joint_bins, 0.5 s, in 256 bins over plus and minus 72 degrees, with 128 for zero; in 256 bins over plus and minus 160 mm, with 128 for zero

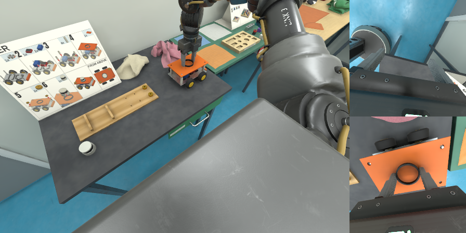R joints 113 44 -130 77 -71 21 -60, 574 -465 879, 0 0 -100, 2 -100 0, 57. L joints 135 52 -132 116 -74 21 -118, 450 400 962, 0 0 -100, 100 9 0, 110. Torso joints 643. Base. Head -36 58. Camera 107 -41 1325, 43 -31 -84, -58 -81 0

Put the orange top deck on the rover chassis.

126 128 128 128 129 127 128 110 128 128 128 128 128 128 128 255 128 128 128 128 128 128
